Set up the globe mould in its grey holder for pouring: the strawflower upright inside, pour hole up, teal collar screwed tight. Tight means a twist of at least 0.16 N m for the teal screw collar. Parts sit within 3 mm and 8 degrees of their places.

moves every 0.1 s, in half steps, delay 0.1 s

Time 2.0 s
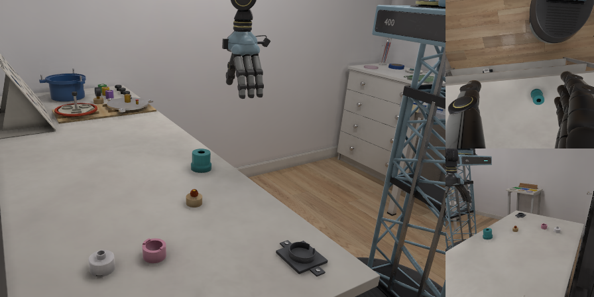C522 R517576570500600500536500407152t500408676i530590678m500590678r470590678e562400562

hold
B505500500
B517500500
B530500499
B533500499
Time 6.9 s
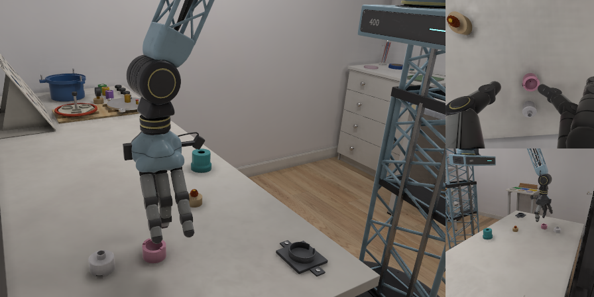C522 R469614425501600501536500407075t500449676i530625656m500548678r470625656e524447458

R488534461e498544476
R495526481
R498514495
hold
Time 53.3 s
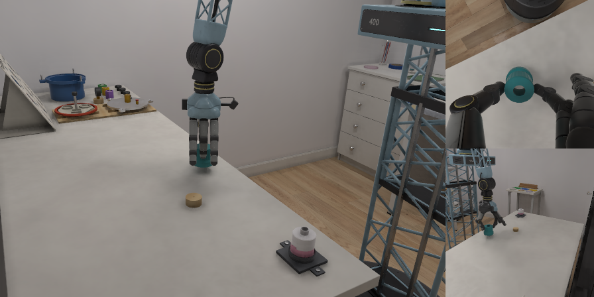C522 R491614524500600500515500401054t500459676i530603673m500537678r470608670e520432536

R553454397500430500500i500496502m500491498
R560462389500424500500i500497501
R560468385501422498500
R562474386501424498500
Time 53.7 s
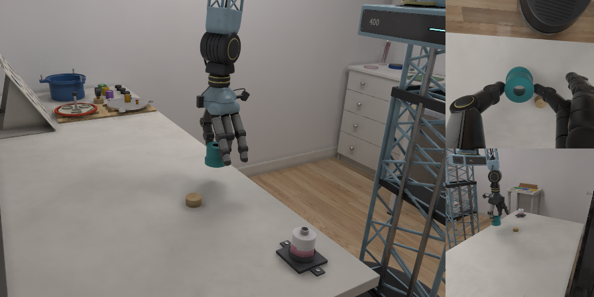C522 R502606506499600500557500418054t500459676i530598675m500537678r470608670e522424522

R560478389501426498500i500501499m500492498
R556482396500428500500i500502499r500501499
R554486400500432500500
R554486400500432500500r500499500e530482393
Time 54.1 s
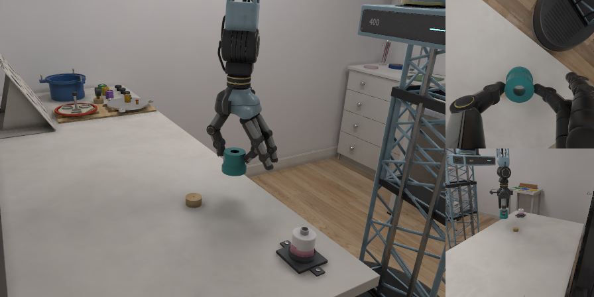C522 R514602484499600500591500458054t500459676i530598674m500537678r470608670e526417496

R555488398501432498500r500497501e529488411
R561490392501424498500r500496502e519492451
R563490384500420500500r500495503e512498466
R559492386499422502500r500494503e517498454
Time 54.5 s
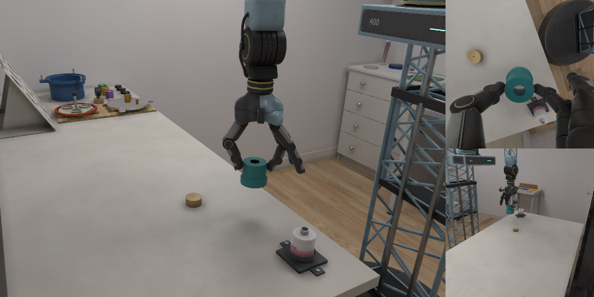C522 R526599462500600500600500508054t500459676i530599674m500537678r470605671e532414476

R562494386498422499500e528500426
R564498382498422499500e530504423
R559500386500426500500e523510435
R553504401500432500500e515516449
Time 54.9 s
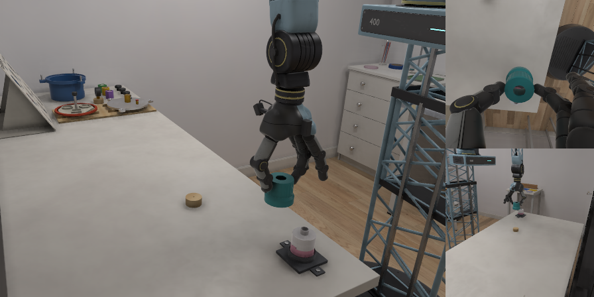C522 R539598439500600500580500560054t500459676i530599674m500537678r470600674e537415464

R544510417498442499500
R535514435498456499500
R522516457498472499500
R512514479500484500500
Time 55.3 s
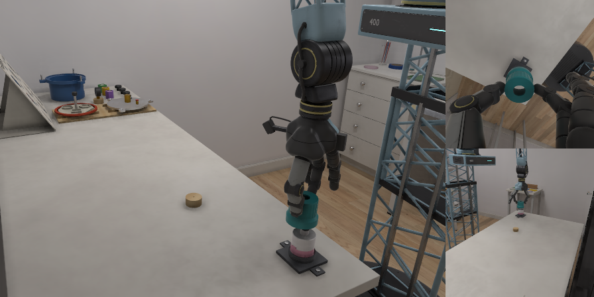C522 R547601423501600500552500585054t500459676i530599674m500537678r470600674e539419455

R504508493
hold
hold
hold
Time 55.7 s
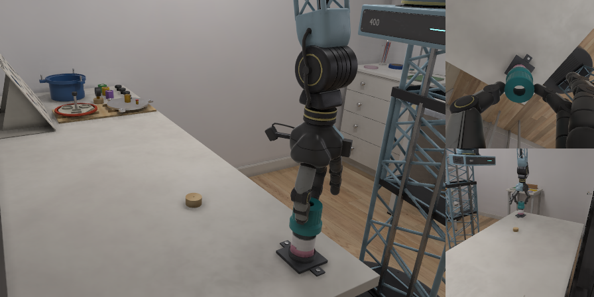C522 R548602421501600500548500588054t500459676i530599674m500537678r470600674e539421452

hold
R500510500
R500522500
R500528500
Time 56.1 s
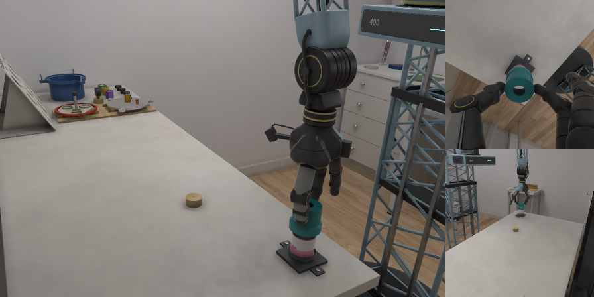C522 R548603421501600500548500588054t500459676i530599674m500537678r470600674e539421452

R500524500
R500516500
R500512500
R500508500
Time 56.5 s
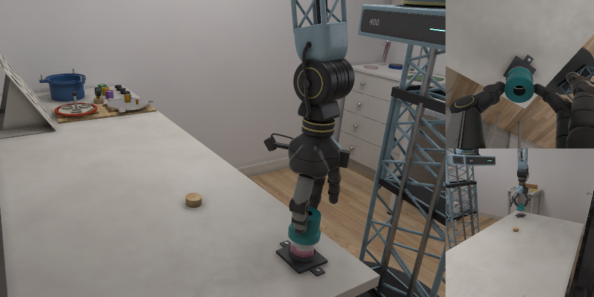C522 R548608421501600500548500588054t500459676i530599674m500537678r470600674e538426449

R500506500
hold
R500504500
R500506500
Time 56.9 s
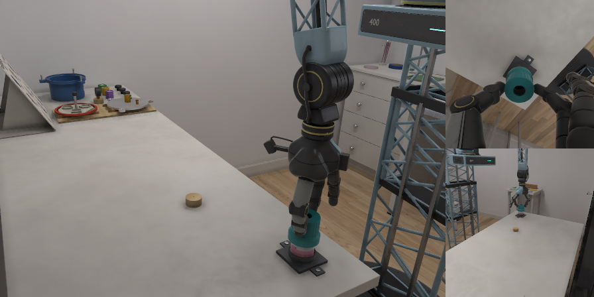C522 R548609421501600500548500588054t500459676i530599674m500537678r470600674e538427448

R500512500
R500516500
R500520500
R500522500
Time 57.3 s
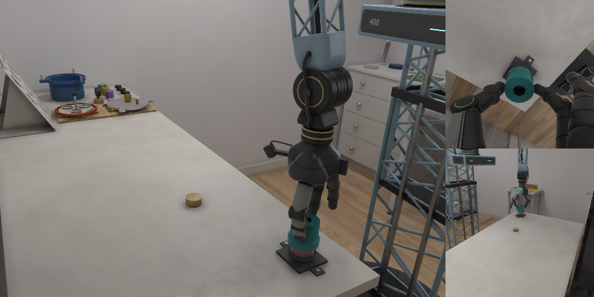C522 R548612421501600500548500588054t500459676i530599674m500537678r470600674e537429447

R500522500
R500516500
R500512500
R500508500
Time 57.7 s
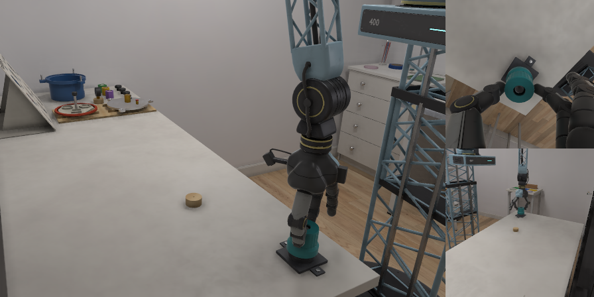C522 R548616421501600500548500588054t500459676i530599674m500537678r470600674e535434447

R500506500
hold
hold
R497500501500538500500t500507499i500502499m500489498r500502499
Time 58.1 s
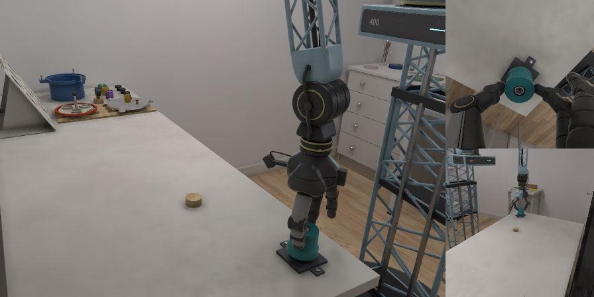C522 R548617421501600500548500588054t500459676i530599674m500537678r470600674e535435447

R497502501500574500500t500514497i500504498m500480495r500503498e464520548
R497502501498592499500t500520495i500501499m500469491r500501500
R497500501498592499500t500520495i500497501r500497502
R497500501500592500500i500495503r500495503e465524549
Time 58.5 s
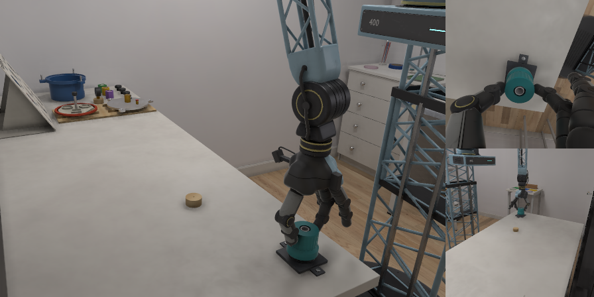C522 R548617421501600499588500547052t500461675i530600673m500537678r470601673e527439456

R497500501500592500500i500496502r500495502
R497500501499592502500i500497502
R497500501499592502500
R497500501500590500500i500498501r500499501e474526547
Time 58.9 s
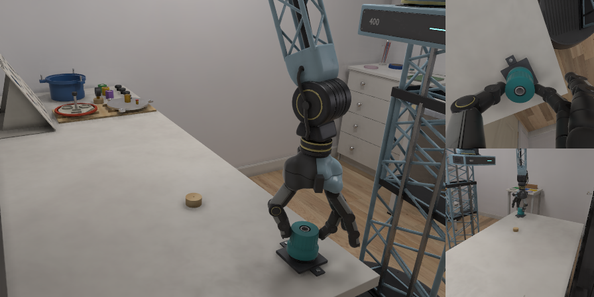C522 R548617421500600500600500491052t500461675i530596675m500537678r470596676e523442463

R496500503498590499500
R496500503499590502500
R497500501499590502500
R497502501500592500500e479528541
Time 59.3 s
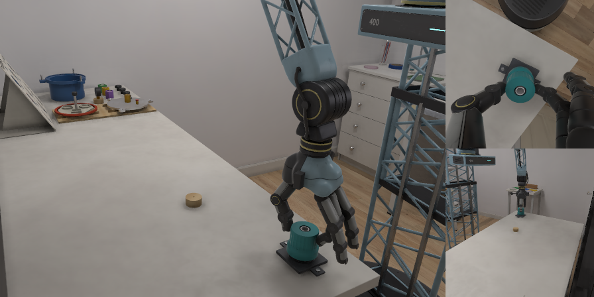C522 R548617421499600500574500433052t500462675i530595676m500538678r470595676e518447471

R496500503500592500500
R496500503500590500500e483530539
R496502503500590500500
R496500503500590500500m500468490e485530540
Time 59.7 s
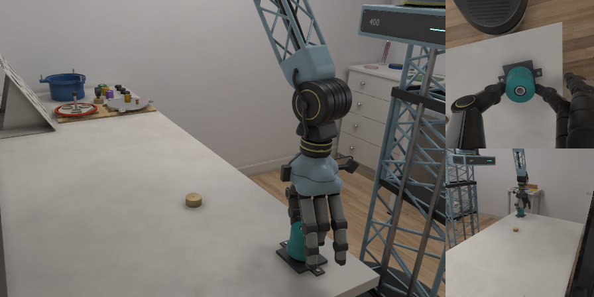C522 R548618421500600500510500401052t500462675i530595676m500538678r470595677e513455481

R496500503499592502500
R496502503499592502500
R496502503500590500500e488532534
R496500503500590500500
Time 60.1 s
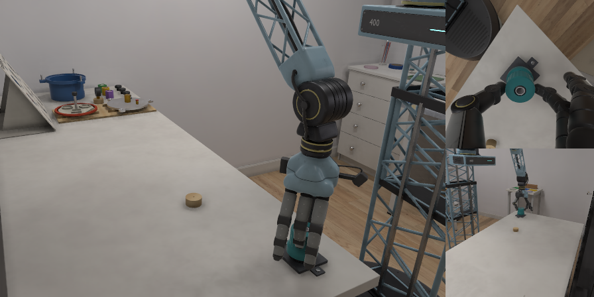C522 R548618421500600500447500415052t500462675i530595676m500537678r470595677e510461488

R496502503500590500500e489534535
R496502503500590500500
R495500504500592500500e491536541
R497500505500592500500
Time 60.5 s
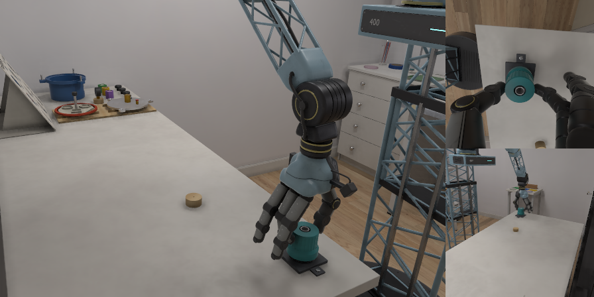C522 R548618421500600500410500457052t500461675i530595676m500537678r470595677e509466493

R497502505500592500500e494540536
R498502503499590502500
R498502503499590502500e495540538
R498502503500590500500
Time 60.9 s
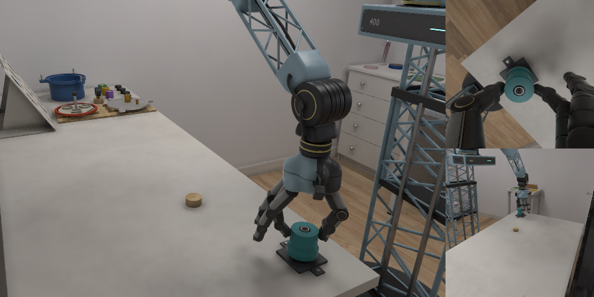C522 R548618421500600500402500521052t500460675i530595676m500536678r470595677e507473500

R498502503500586500500
R498502503500558500500
Rm500472491
hold
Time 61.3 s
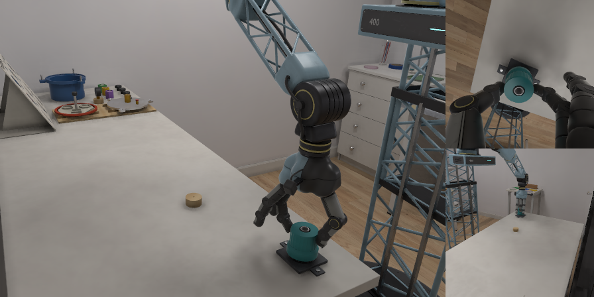C522 R548618421501600500425501566052t500459676i530595676m500535678r470595677e507480506

hold
R500500500500500500500
hold
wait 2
R500500500500500500500
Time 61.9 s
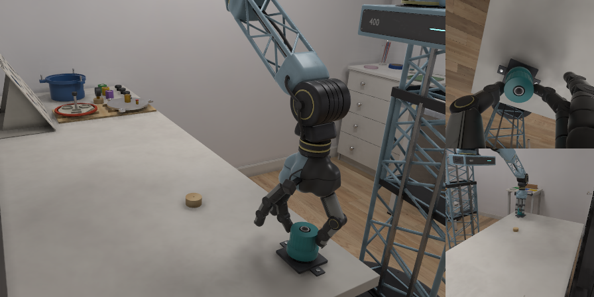C522 R548618421501600500425501566052t500459675i530595676m500535678r470595677e507480506

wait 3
R499500502500496500500t500516497m500478494
R498500503502492501500t500505499m500492499
Rt500499500m500501500
hold
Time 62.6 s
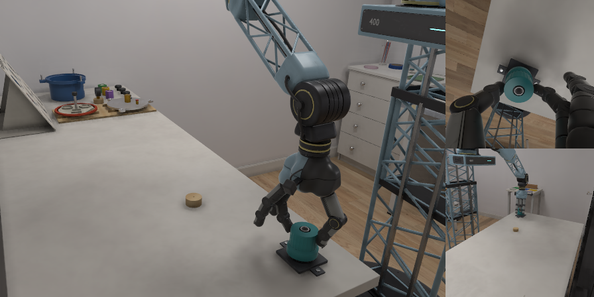C522 R548618421501600500423501564053t500459676i530595676m500535678r470595677e507480506

R499502502500494500500m500501500
R499502502500484500500t500500499m500501500
R500502500500456500500t500498500m500503500
R500500500500428500500t500494500i500510495m500508500r500510495e502472476
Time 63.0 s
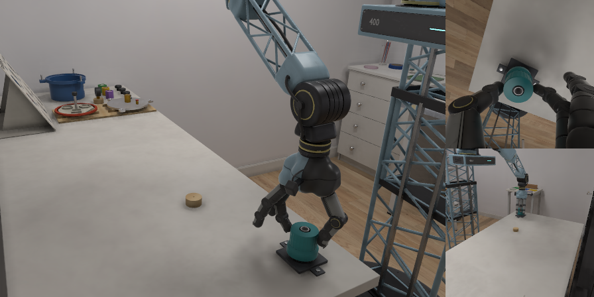C522 R548618421501600501419500559057t500456676i530595676m500537678r470595677e507479505

R501498498500412500500t500494500i500517491r500517491
R502498501500410500500t500496500i500517490r500517490
R502500501500410500500t500500501i500516489r500513491e506464464
R501500498500410500500t500502500i500514490
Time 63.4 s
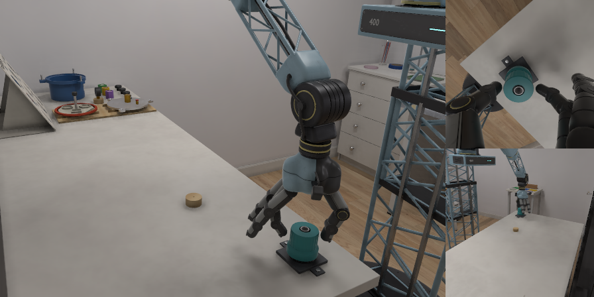C522 R548618421500600501400500507069t500451675i530610669m500544678r470611668e508472499

R501498498500410500500t500502500i500510492r500507495e508468465
R500498500502410501500
R500500500502408501500i500503498r500505496e508472470
R500500500500408500500r500507494
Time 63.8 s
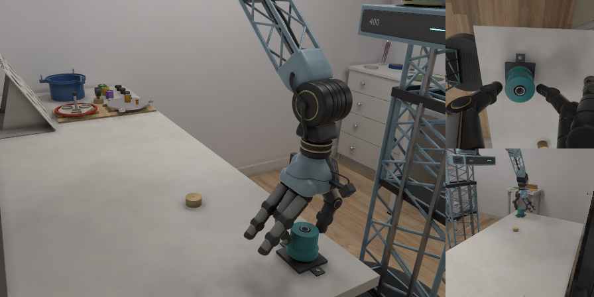C522 R548618421500600500416500445069t500452676i530623658m500544678r470617663e509465492

R500500500501410498500
R500498500501410498500r500504496
R501498498500410500500i500502498e513470464
R500498500500410500500
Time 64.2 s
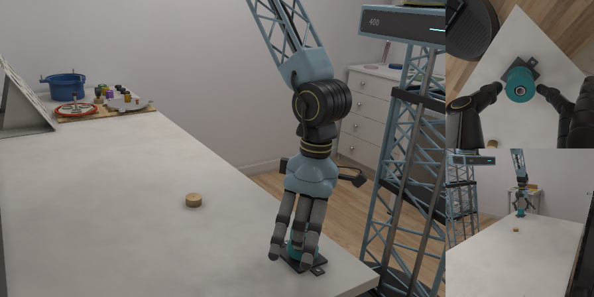C522 R548618421500600500468500405068t500453676i530623659m500545678r470624658e512458484

R499500502502410501500r500504496e513474468
R501500498502410501500
R501500498502410501500
R500498500500410500500
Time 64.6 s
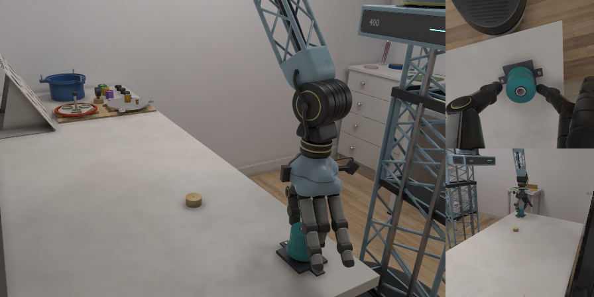C522 R548618421499600500539500408068t500453676i530623659m500545678r470622660e516451475

R500500500500410500500e517474466
R500500500500410500500
R501498498502408501500e520476461
R500498500502408501500
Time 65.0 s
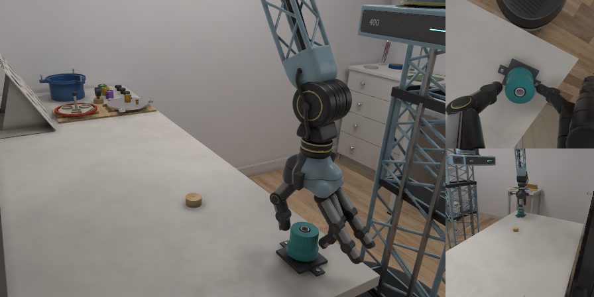C522 R548618421500600499587500451068t500453676i530623659m500545678r470622660e520445468

R500500500502410501500
R500500500500410500500e526478457
R501500498500410500500
R500500500502408501500e530478455
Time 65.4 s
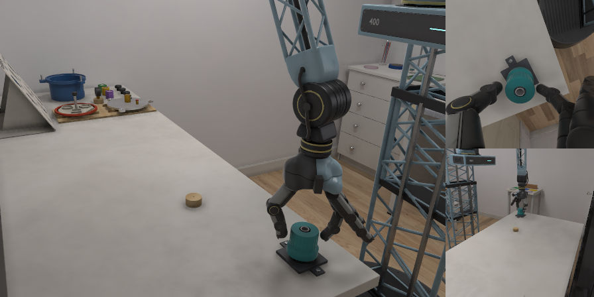C522 R548618421500600499600500506068t500453676i530623659m500545678r470622660e524442461

R500498500502408501500
R500500500502406501500
R501500498500404500500e540480445
R501500498500404500500
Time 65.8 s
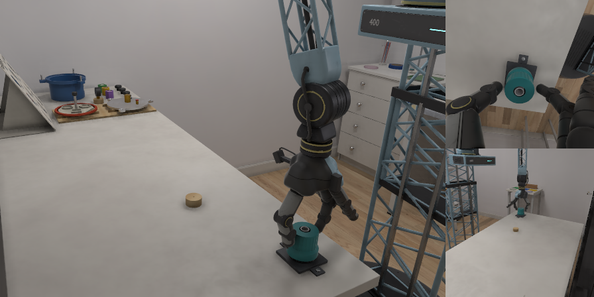C522 R548618421500600499575500566068t500453676i530623659m500545678r470622660e531437451

R500500500502398501500
R500498500502390501500
R501498498502384501500
R503500499500382500500
